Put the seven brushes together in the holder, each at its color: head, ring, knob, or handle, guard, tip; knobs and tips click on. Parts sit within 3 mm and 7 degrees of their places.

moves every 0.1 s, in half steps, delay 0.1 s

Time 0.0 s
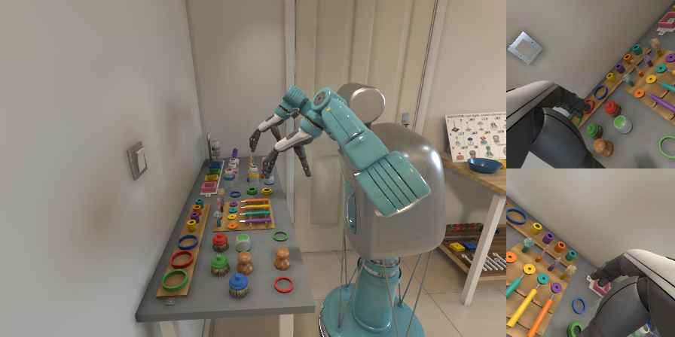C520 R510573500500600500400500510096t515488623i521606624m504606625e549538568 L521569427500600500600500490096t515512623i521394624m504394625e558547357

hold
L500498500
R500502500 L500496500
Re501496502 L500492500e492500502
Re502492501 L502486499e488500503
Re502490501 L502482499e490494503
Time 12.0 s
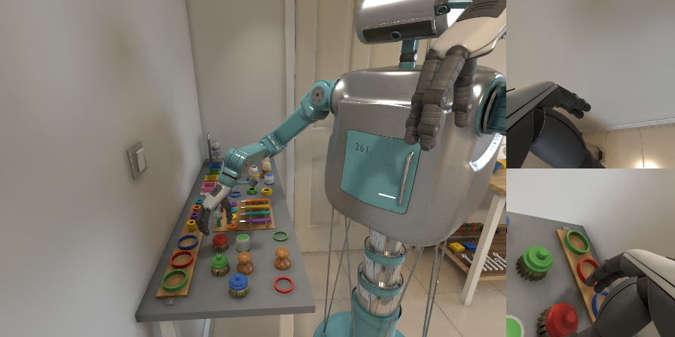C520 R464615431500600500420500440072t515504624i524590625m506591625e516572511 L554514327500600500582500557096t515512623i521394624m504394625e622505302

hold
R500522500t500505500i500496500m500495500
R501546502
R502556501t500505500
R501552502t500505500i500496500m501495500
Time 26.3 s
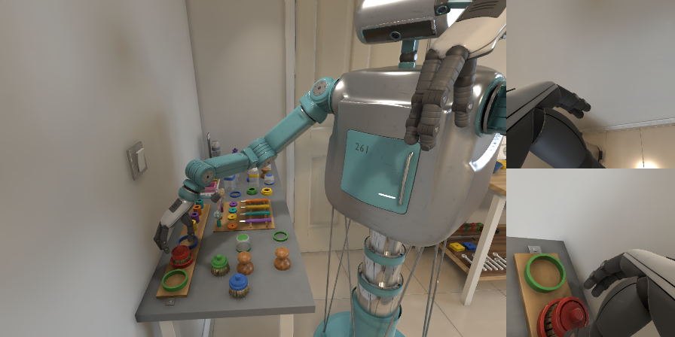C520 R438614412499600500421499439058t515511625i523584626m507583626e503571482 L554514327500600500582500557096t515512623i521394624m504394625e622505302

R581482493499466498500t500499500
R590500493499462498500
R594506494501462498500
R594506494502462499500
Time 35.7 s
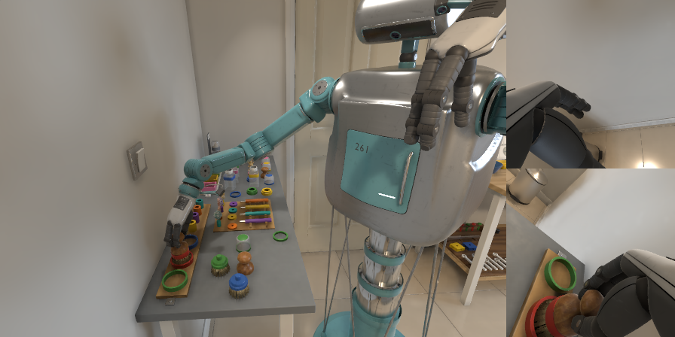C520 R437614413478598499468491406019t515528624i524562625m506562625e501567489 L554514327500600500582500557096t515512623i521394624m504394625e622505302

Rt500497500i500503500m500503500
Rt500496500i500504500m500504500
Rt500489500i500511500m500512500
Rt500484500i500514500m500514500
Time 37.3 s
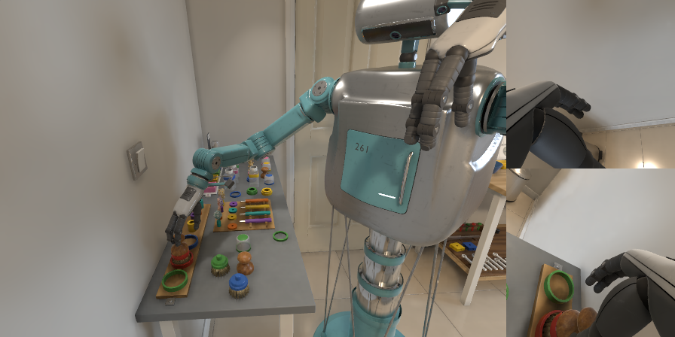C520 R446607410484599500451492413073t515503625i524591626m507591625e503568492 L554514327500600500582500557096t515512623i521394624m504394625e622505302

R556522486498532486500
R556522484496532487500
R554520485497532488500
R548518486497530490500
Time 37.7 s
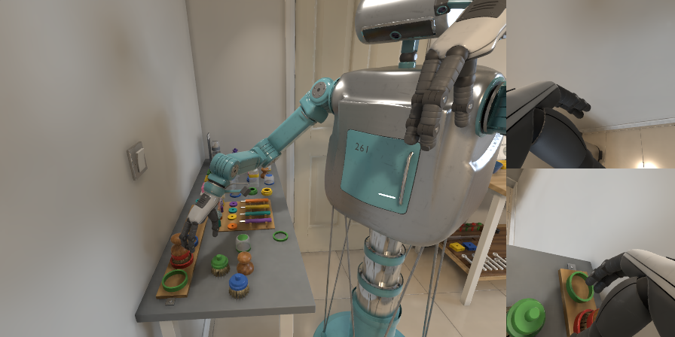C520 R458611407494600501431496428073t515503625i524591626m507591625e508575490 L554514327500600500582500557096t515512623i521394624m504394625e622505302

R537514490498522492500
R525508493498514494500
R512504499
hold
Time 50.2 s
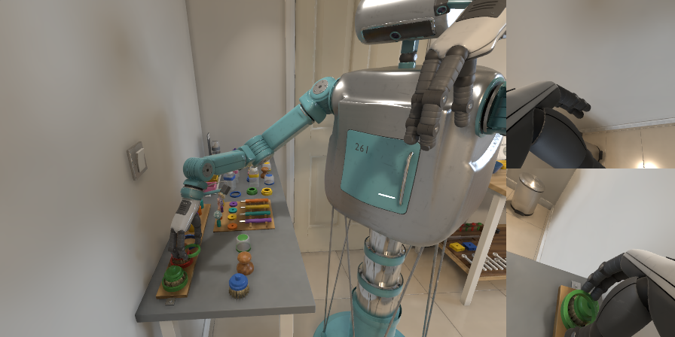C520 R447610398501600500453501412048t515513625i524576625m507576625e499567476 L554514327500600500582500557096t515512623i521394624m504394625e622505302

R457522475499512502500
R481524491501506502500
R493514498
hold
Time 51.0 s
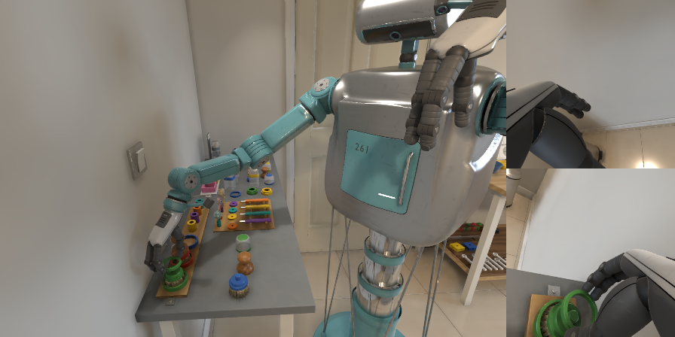C520 R436614391500600500444500417048t515513625i524576625m507576625e498564464 L554514327500600500582500557096t515512623i521394624m504394625e622505302

R501528502
R500526500502500501500
R500524500
R500520500
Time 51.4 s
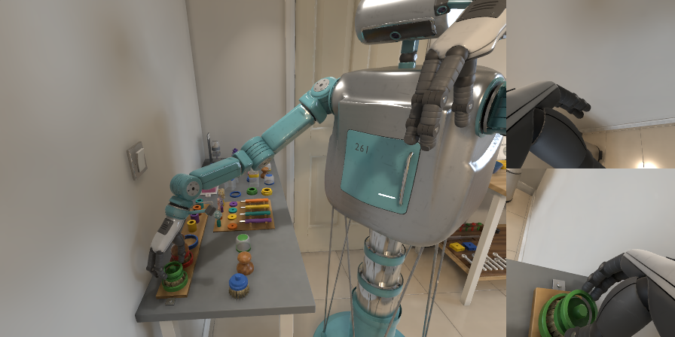C520 R437620391498600502444501417048t515513625i524576625m507576625e499565463 L554514327500600500582500557096t515512623i521394624m504394625e622505302

R501514502
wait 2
R500502500t501505500i500498500m499498499
Rt500502500i500499500m500499500
Rt500499500i500501500m500501500
Rt500499500i500501500
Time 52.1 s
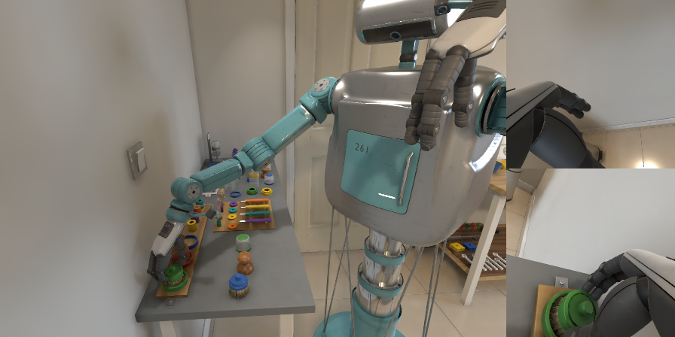C520 R436622392498600502444501417049t515512625i524577625m507576625e499566462 L554514327500600500582500557096t515512623i521394624m504394625e622505302

Rt500498500i500502500m500502500
Rt500498500i500502500m500503500
Rt500496500i500504500m500504500
Rt500496500i500507500m500508500
Rt500498500m500506500
hold
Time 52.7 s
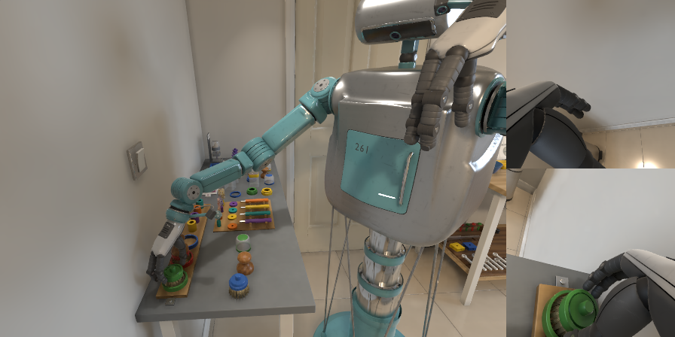C520 R436622392498600502444501417058t515508625i524581625m507581625e499566462 L554514327500600500582500557096t515512623i521394624m504394625e622505302

R500486500t500502500i500499500m500499500
R502466499i500499500m500499500
R523458508500504500500t500502500
R561470518500512500500
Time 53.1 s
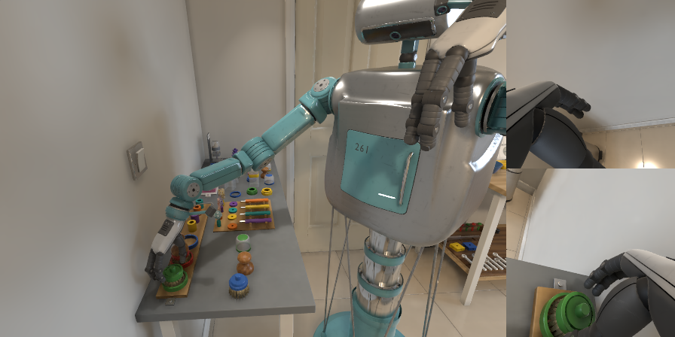C520 R437619391498600502444501417060t515509625i524584625m507584625e499565463 L554514327500600500582500557096t515512623i521394624m504394625e622505302

R593486525498520499500
R606494528498522499500
R606496530498522499500
R608498529499522498500
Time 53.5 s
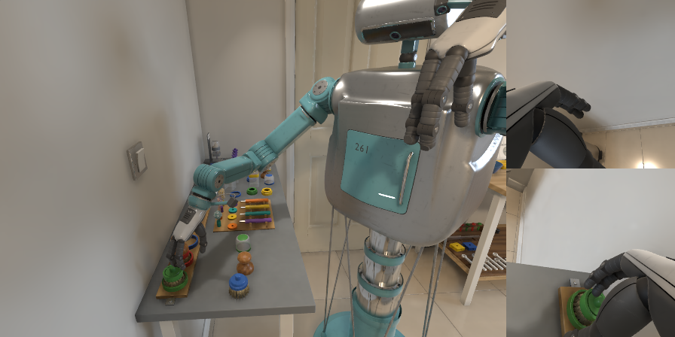C520 R453615396498600501435500424059t515509625i524584625m507584625e505573477 L554514327500600500582500557096t515512623i521394624m504394625e622505302

R606498528499522498500
R604498529499522498500
R590500524499520498500
R567500516499514498500
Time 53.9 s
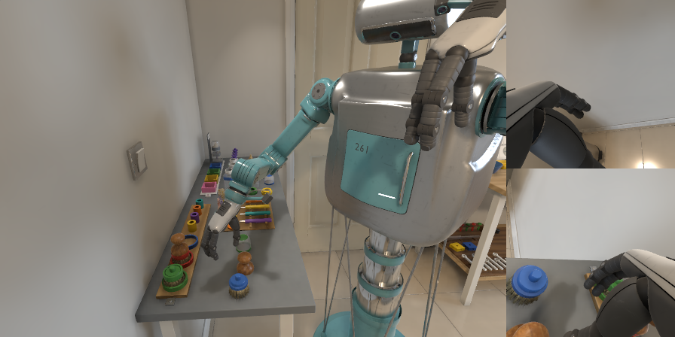C520 R476614402499600500424499436059t515509625i524584625m507584625e514581487 L554514327500600500582500557096t515512623i521394624m504394625e622505302

R540500509499508498500
hold
R502502501
hold
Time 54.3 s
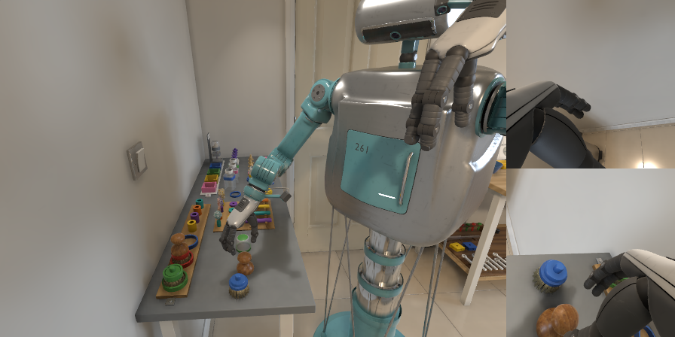C520 R485614405500600499419499441059t515509625i524584625m507584625e519584489 L554514327500600500582500557096t515512623i521394624m504394625e622505302

R500500500
R500504500t500502500i500497500m500497500
R500524500t500504500i500495500m500495500
R502548499t500504500i500495500m500495500
R502558499t500504500i500495500m500495500
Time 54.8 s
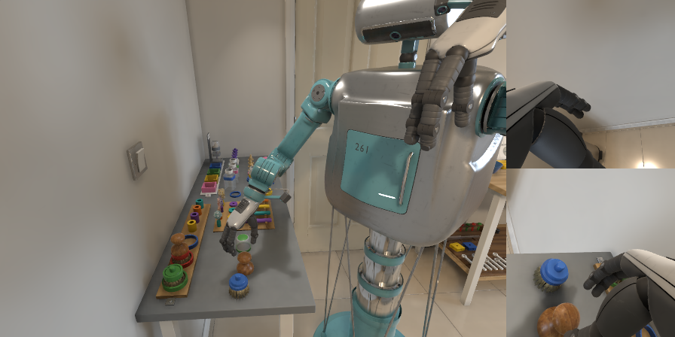C520 R485615405500600499419500441057t515510625i524582625m507583625e520584490 L554514327500600500582500557096t515512623i521394624m504394625e622505302

R502556499t500504500i500495500m500495500
R500542500t500504500i500495500m500495500
R500526500502500499500t500504500i500495500m500495500
R500512500t500504500i500495500m500495500
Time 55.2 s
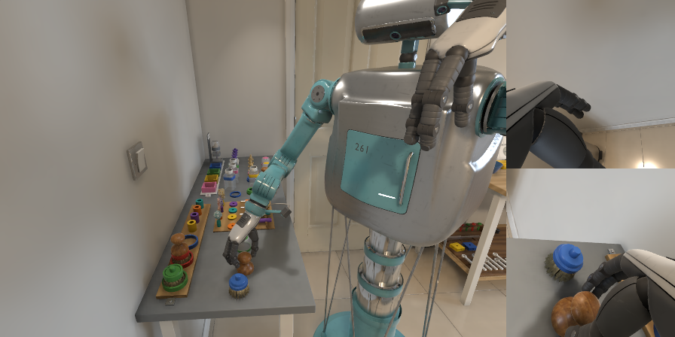C520 R486627405500600500419500441045t515515625i524575625m507575625e523586490 L554514327500600500582500557096t515512623i521394624m504394625e622505302

R500504500500500500500t500505500i500495500m500495500
R500500500t500505500i500495500m500495500
Rt500505500i500495500m500495500
Rt500505500i500495500m500495500
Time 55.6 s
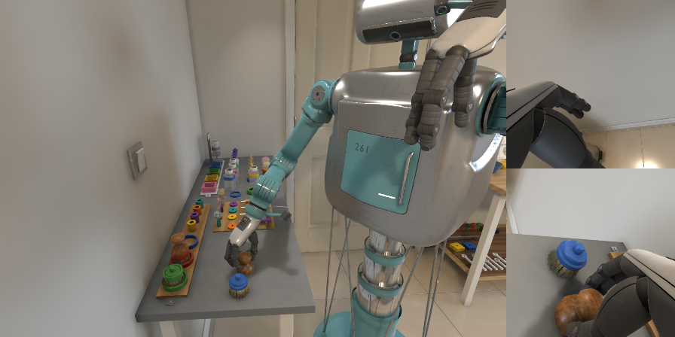C520 R486628405500600500419500441034t515520625i524569625m507570626e524586490 L554514327500600500582500557096t515512623i521394624m504394625e622505302

Rt500505500i500495500m500494500
Rt500505500i500495500m500494500
Rt499500500i500495500m500500499
Rt499502500i500499500m500498499
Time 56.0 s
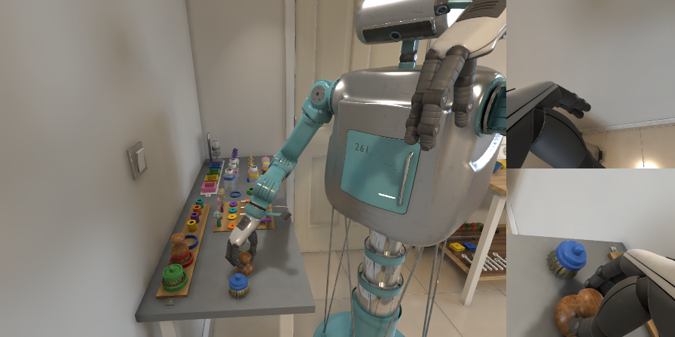C520 R486628405500600500419500441024t516525625i524564626m507565626e524586490 L554514327500600500582500557096t515512623i521394624m504394625e622505302

Rt500507498i499498499m500496498
Rt501513497i499497498m500494498
Rt502511497
Rt501509498i499496499
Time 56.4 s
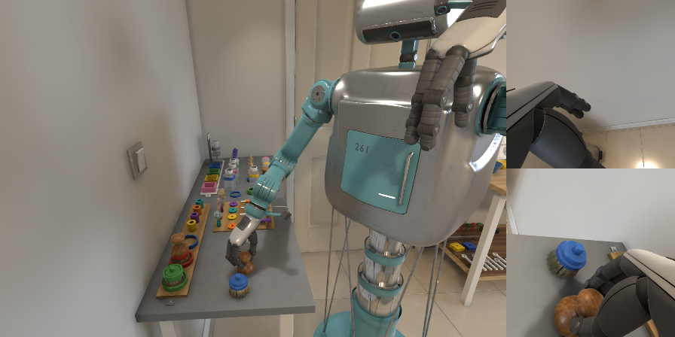C520 R486628405500600500419500441022t515526624i524563625m507564625e524586490 L554514327500600500582500557096t515512623i521394624m504394625e622505302

hold
hold
R498482499
R491464496
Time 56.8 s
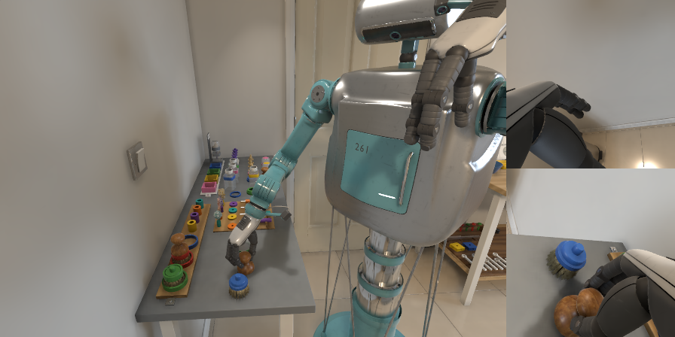C520 R486628405500600500419500441021t515527624i523563625m507564625e524586490 L554514327500600500582500557096t515512623i521394624m504394625e622505302

R462458490501500502500
R432460482501500504500
R414462477502500506500e453474466
R412462475500500506500e452470464
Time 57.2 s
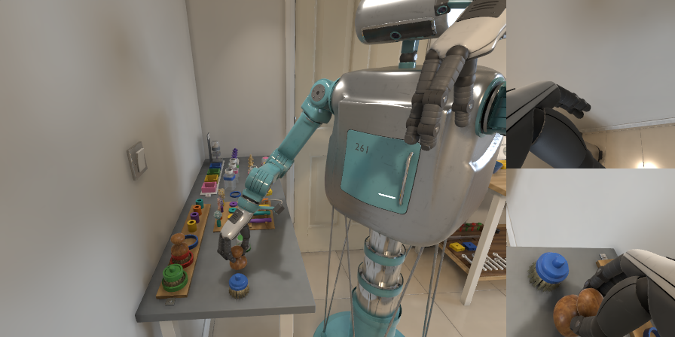C520 R478621403499600501419499441021t515527624i523563625m507563625e519584487 L554514327500600500582500557096t515512623i521394624m504394625e622505302

R412462477500500508500
R412462477t501510498i500495499m499495498
R410462476502500506500t501511498m499494498
R412464475502500508500t501512497i499494498m499493498
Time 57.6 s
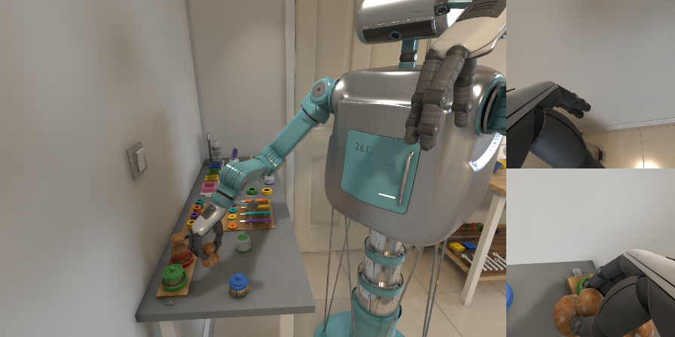C520 R459613398494600501419496441021t515527624i523563625m507563625e509578478 L554514327500600500582500557096t515512623i521394624m504394625e622505302

R414468477500500508500t501512497
R421478479500500506500m500494498
R444498485
R471514492501500504500
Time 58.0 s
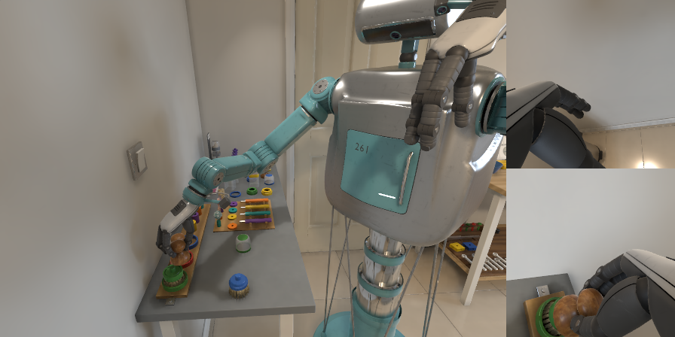C520 R441606393490599502419493441020t516528624i523562625m506562625e502570468 L554514327500600500582500557096t515512623i521394624m504394625e622505302

R489516497
Rt500508498i500496499m500496498
hold
hold
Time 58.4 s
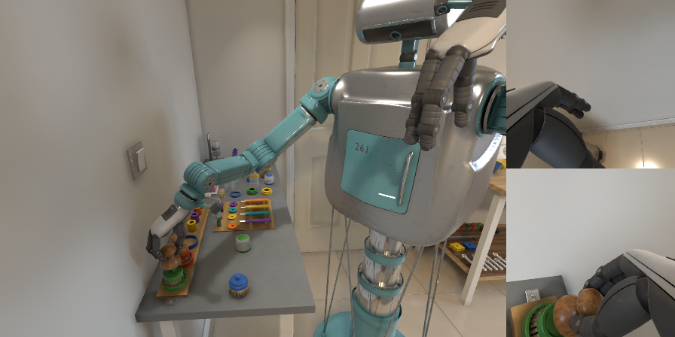C520 R437608392489599503420492441020t516527624i523562625m506562625e502569465 L554514327500600500582500557096t515512623i521394624m504394625e622505302

R501510502
R501522502501502502500
R500526500
R499522498
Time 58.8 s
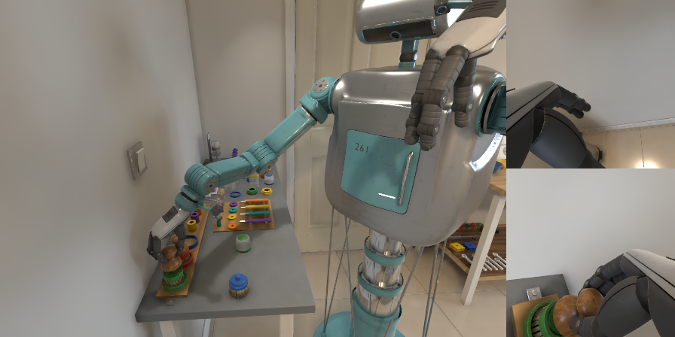C520 R437611392488599503419492441020t515527624i524562625m507562625e502570465 L554514327500600500582500557096t515512623i521394624m504394625e622505302

R500514500
hold
hold
hold
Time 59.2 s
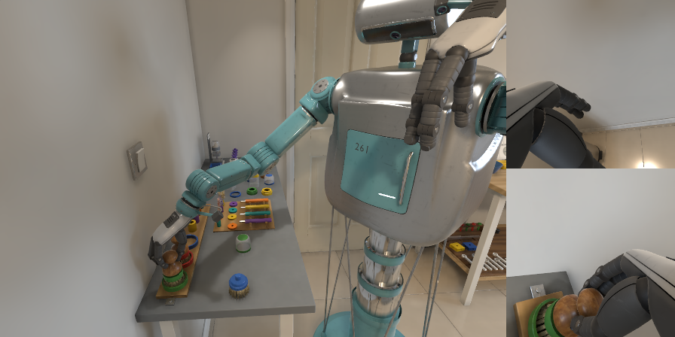C520 R437614392488599503419492442020t515527624i524562625m507562625e503571465 L554514327500600500582500557096t515512623i521394624m504394625e622505302

R501510502t501513497i499494499m499493498
R502520501t502517496i499492498m499491497
R502526501t502517495
R505530503t502519494i498491497m500491496
R505530503t503522494i498490497m500489496
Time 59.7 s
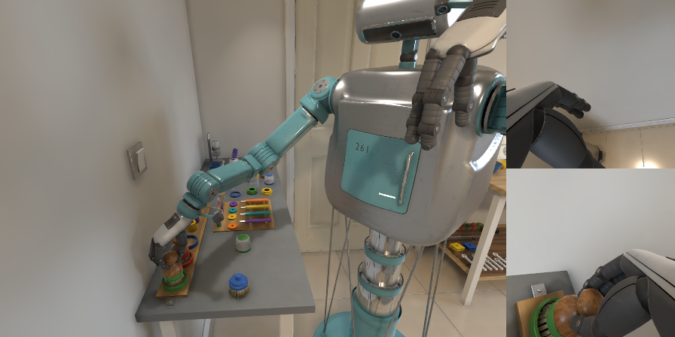C520 R437615392487599502419491442019t515528624i524561625m506562625e504571465 L555514327500600500582500557096t515512623i521394624m504394625e622505302

R503528503t502520494i498491497m500491496
R502518501t501515496i499494498m500493498
R502508501t501510498i499496499m500495499
R500496500
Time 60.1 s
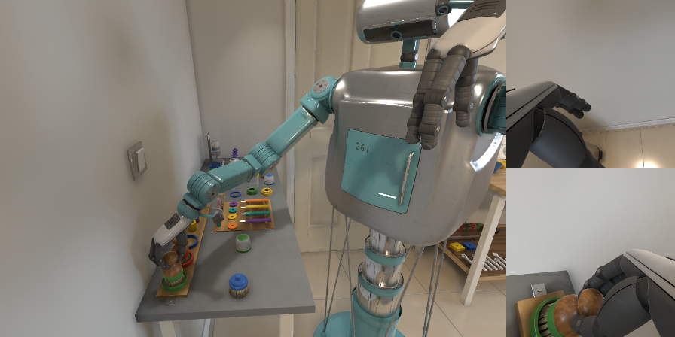C520 R437615392487599503419491442019t515528624i524561625m506562625e504571465 L555514327500600500582500557096t515512623i521394624m504394625e622505302

R500488500t501511497m500494498
R499488498t501513497i499494498
hold
R500498500t501515496i499493498m500493497
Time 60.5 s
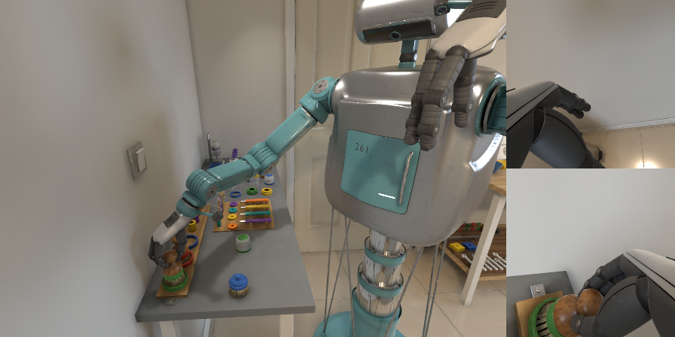C520 R437614392488599503419492442019t515528624i524562625m506562625e503571465 L554514327500600500582500557096t515512623i521394624m504394625e622505302

hold
Rt502517496i499492498m500492497
Rt501516496
R500504500t501507499i499497499m500496499
R498510501500498500500t500499500i499500500m499500500
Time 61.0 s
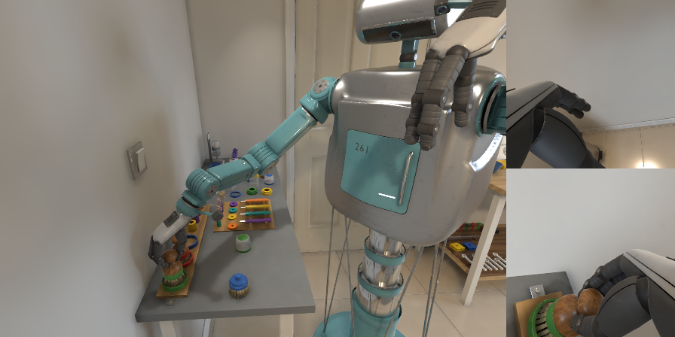C520 R437613392488599503419492442019t515528624i524562625m506562625e503571465 L554514327500600500582500557096t515512623i521394624m504394625e622505302

R500510500t500499500i500501500m500501500
Rt500498500i500502500m500502500
Rt500498500i500502500m500503500
Rt500496500i500504500m500505500
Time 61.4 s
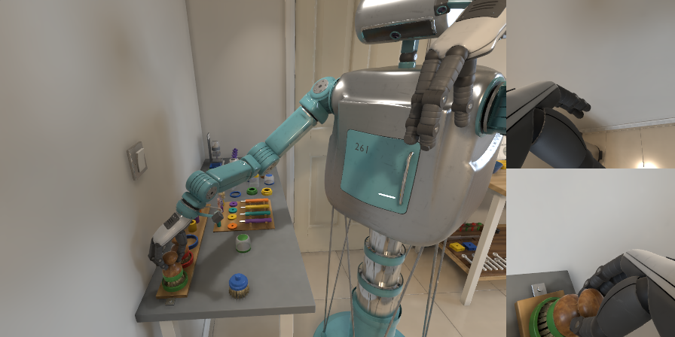C520 R437615392488599503420492441023t515526624i524564625m506564625e503571465 L554514327500600500582500557096t515512623i521394624m504394625e622505302

Rt500490500i500511500m500511500
Rt500488500i500514500m500514500
Rt500492500i500512500
Rt500496500
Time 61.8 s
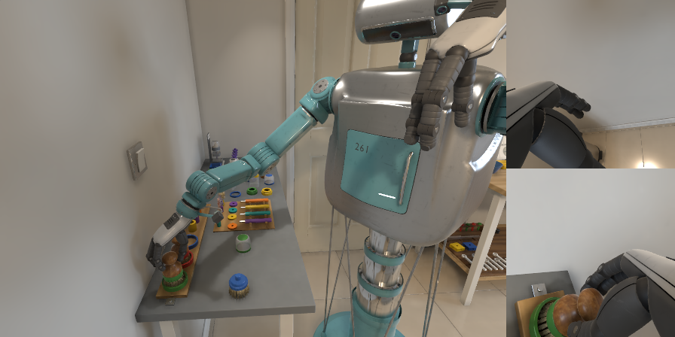C520 R437615392488599503420492441041t515518624i524573625m506574625e503571465 L554514327500600500582500557096t515512623i521394624m504394625e622505302

hold
hold
R500482500t500498500i500502500m500502500
R502464499t500492500i500508500m500508500
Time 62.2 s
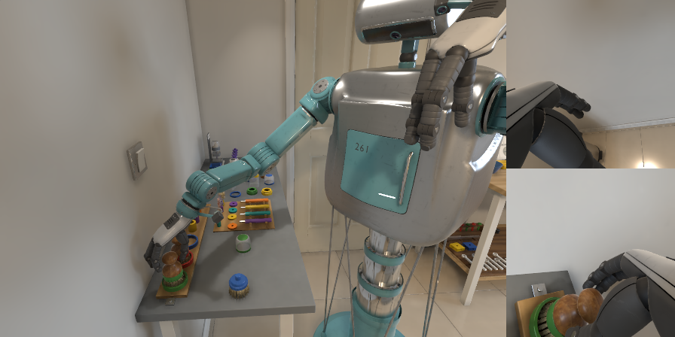C520 R437615392488599503420492441051t515514624i524580625m506580625e503571465 L554514327500600500582500557096t515512623i521394624m504394625e622505302

R518448497499500498500t500489500i500511500m500511500
R540448495499500496500
R566470490498500494500e506510515
R584498486498500492500e516522514
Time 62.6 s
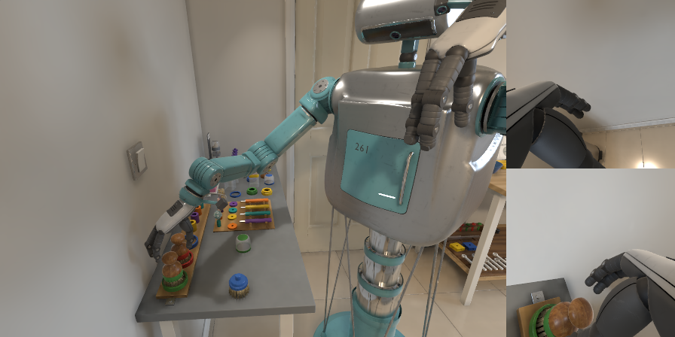C520 R442604391489599502420492441071t515504624i524590625m506590625e503570466 L554514327500600500582500557096t515512623i521394624m504394625e622505302

R594512486500500492500e524528512
R596514485500500492500
R596512485498500492500
R594514486498500492500
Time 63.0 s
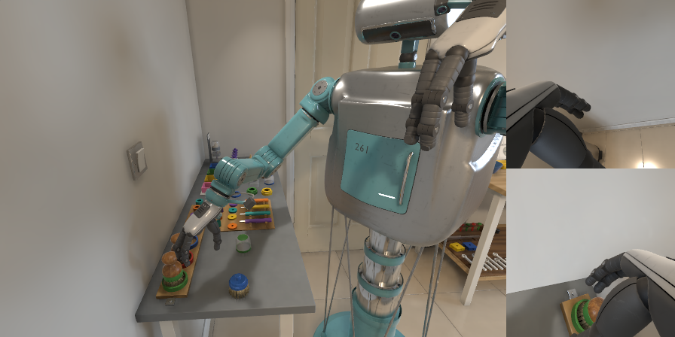C520 R462607388495600501419496441073t515503624i524591625m506591625e507576469 L554514327500600500582500557096t515512623i521394624m504394625e622505302

R588520487500500492500
R580526488500500492500
R554530491
R526528495
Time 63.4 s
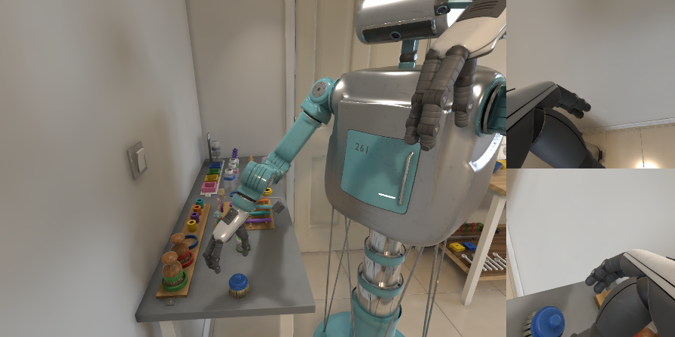C520 R479610386499600500419499441073t515503624i524591625m506591625e514582469 L554514327500600500582500557096t515512623i521394624m504394625e622505302

R508518498499500498500
R502508499
hold
hold
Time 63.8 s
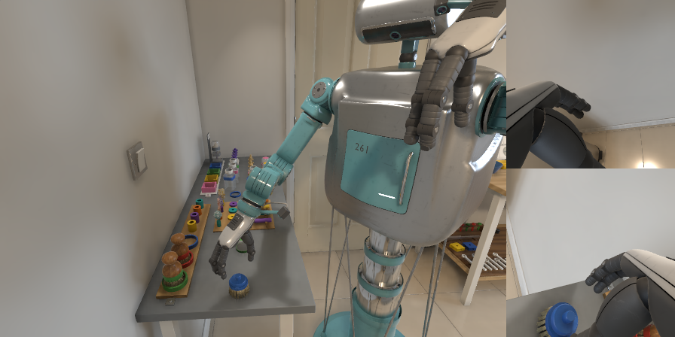C520 R482614385500600500419500441073t515503624i524591625m506591625e516583469 L554514327500600500582500557096t515512623i521394624m504394625e622505302

hold
R500524500t500505500i500495500m500495500
R500546500
R500558500t500505500i500495500m500495500
R498552501t500505500i500495500m500495500
